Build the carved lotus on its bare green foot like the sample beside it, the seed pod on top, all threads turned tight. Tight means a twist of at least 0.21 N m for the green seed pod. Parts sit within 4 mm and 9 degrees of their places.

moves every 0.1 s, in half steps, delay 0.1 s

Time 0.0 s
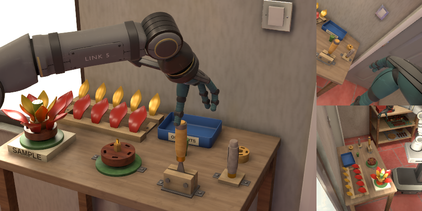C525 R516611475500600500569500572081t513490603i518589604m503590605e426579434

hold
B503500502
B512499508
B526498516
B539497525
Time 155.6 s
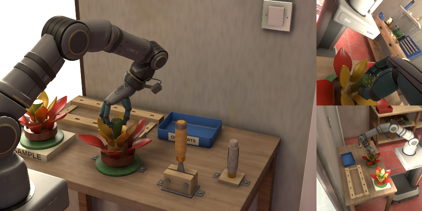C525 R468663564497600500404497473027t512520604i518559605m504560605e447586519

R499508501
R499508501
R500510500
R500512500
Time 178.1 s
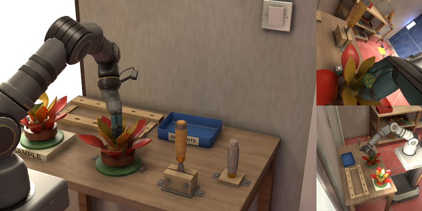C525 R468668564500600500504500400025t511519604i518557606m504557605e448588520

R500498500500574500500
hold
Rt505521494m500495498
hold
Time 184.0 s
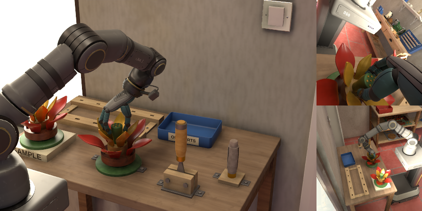C525 R468668564500600500402500480031t513517605i518561606m503562605e457589510

R499498499500612500500t500505500i500498500m500499500
R499498499500638500500t501505499i499495499m500498499e468426432
R500498500500652500500t502513497i499491497m500496498
R500498500500660500500t503521494i499485495m501493497
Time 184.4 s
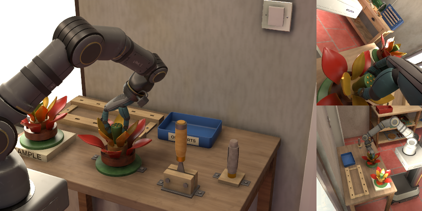C525 R467668564500600500404500529028t512518605i518558606m503559606e456582503

R500498500500660500500t503523493i499485495m501493498
R500498500500662500500t503524493i499485495m501492498
R500498500500660500500
R500498500500658500500m500493498
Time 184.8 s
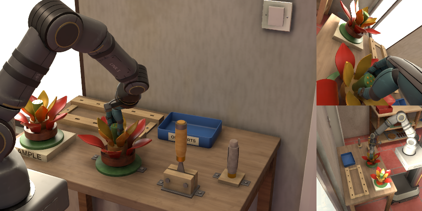C525 R467668564500600500459500591025t512519605i518556605m504557605e446570494

R500498497500640500500
R500498497500620500500e474484486
R500498497499598499500
R500498497499582499500
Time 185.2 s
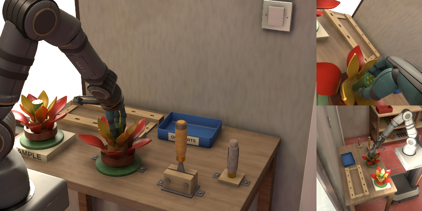C525 R467668564500600500535500594025t511520605i518556605m503558605e436564491

R500498497500574500500t505522493i499484495m500492497e498500510
R499498499500570500500
R500498500500570500500
R499498501500568500500
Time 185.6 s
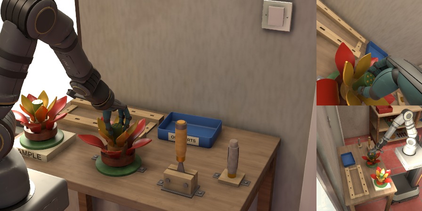C525 R467668564500600500571500570024t514521604i519558606m503558605e436564492

R499498501500568500500t501520493i498482494
R499498501500568500500
R499498501500568500500
R500498503500570500500
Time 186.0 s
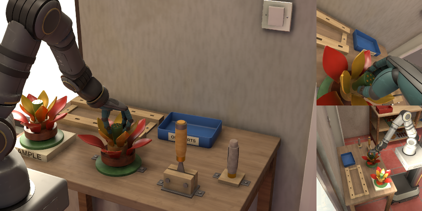C525 R467668564500600500592500540024t515521604i519558606m503558605e437565496

R500498503500570500500
R500498503500570500500
R500498503500568500500
R500498503500568500500
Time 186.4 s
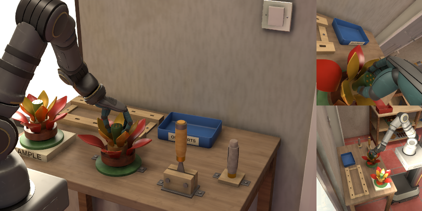C525 R467668564500600500600500503024t515521604i519558606m503557605e440569502

R500498503500568500500e522534539
R500498503500570500500t500521494
R500498503500570500500
R501498501500570500500
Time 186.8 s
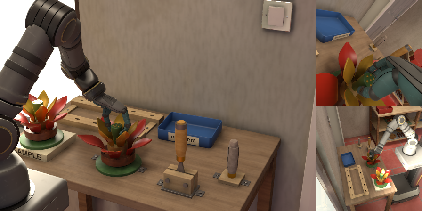C525 R467668564500600500594500466025t514520604i519558606m503557605e443573508

R501498501500568500500
R500498500500566500500
R500498500500556500500
R499498501500542500500t503523493i498484495m501493498
